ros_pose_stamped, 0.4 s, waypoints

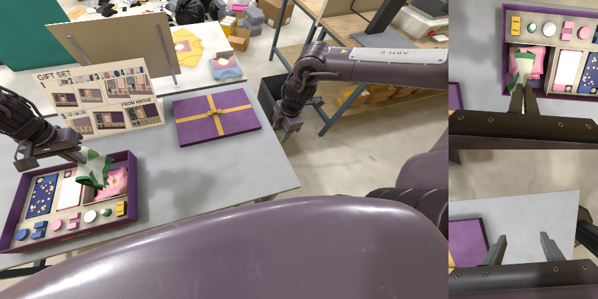R 432 -311 160, 0 0 -100, -100 -2 0, 59. L 446 352 226, 0 0 -100, -1 100 0, 3. Base. Head -14 60. Camera 120 -16 687, 48 -12 -87, -24 -97 0
right_pose: {position: {x: 0.4323, y: -0.3114, z: 0.1599}, orientation: {x: 0.713, y: -0.702, z: -0.002, w: 0.002}}
right_gripper: {position: 0.0586}
left_pose: {position: {x: 0.4458, y: 0.3517, z: 0.2263}, orientation: {x: -0.007, y: 1.000, z: 0.000, w: 0.000}}
left_gripper: {position: 0.0033}
base: {forward: 0.0000, left: 0.0000, turn_left: 0.000}
head: {pan: -0.246, tilt: 1.048}

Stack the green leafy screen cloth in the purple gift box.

right_pose: {position: {x: 0.4323, y: -0.3113, z: 0.1600}, orientation: {x: 0.713, y: -0.702, z: -0.002, w: 0.001}}
left_pose: {position: {x: 0.4465, y: 0.3493, z: 0.1821}, orientation: {x: -0.008, y: 1.000, z: 0.001, w: 0.001}}
left_gripper: {position: 0.0000}
base: {forward: 0.0000, left: 0.0001, turn_left: 0.000}
